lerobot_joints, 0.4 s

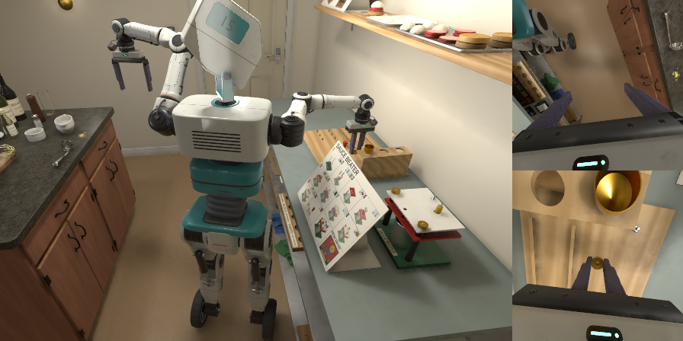R joints 88 0 92 76 92 88 84, 451 -549 73, 0 0 -100, -34 94 0, 27. L joints 138 -9 93 85 43 98 101, 329 502 383, 0 0 -100, 0 100 0, 128. Torso joints 393. Base. Camera -906 -289 835, 81 15 -56, 18 -98 -1
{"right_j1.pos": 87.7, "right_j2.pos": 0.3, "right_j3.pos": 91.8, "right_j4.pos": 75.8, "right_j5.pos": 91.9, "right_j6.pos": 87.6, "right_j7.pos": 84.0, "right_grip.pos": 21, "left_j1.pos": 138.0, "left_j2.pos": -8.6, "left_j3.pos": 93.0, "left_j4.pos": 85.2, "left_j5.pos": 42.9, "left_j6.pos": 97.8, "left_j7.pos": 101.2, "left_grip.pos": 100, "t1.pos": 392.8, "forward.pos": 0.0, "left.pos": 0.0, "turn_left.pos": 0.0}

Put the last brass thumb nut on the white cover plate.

{"right_j1.pos": 95.2, "right_j2.pos": 2.2, "right_j3.pos": 85.7, "right_j4.pos": 81.6, "right_j5.pos": 85.4, "right_j6.pos": 95.0, "right_j7.pos": 76.1, "right_grip.pos": 0, "left_j1.pos": 138.0, "left_j2.pos": -8.6, "left_j3.pos": 92.9, "left_j4.pos": 85.2, "left_j5.pos": 42.9, "left_j6.pos": 97.9, "left_j7.pos": 101.2, "left_grip.pos": 100, "t1.pos": 392.7, "forward.pos": 0.0, "left.pos": 0.0, "turn_left.pos": 0.0}
